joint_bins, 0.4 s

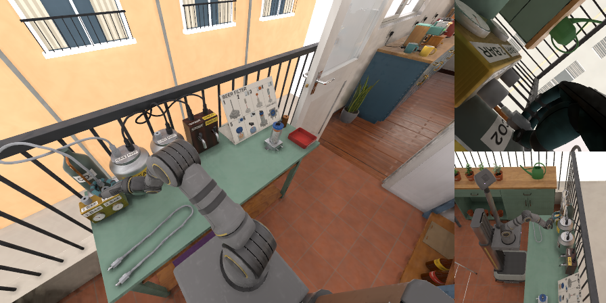R joints -13 47 5 101 -46 -65 -71, 589 283 931, 94 34 0, -34 94 0, 11, tips 13 25 104, 18 50 105, 3 48 105. Torso joints 518. Base. Camera 3 111 1490, 54 -42 -73, -61 -79 0

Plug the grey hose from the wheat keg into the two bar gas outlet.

128 128 128 128 128 128 128 0 128 128 128 128 128 128 128 128 128 128 128 128 128
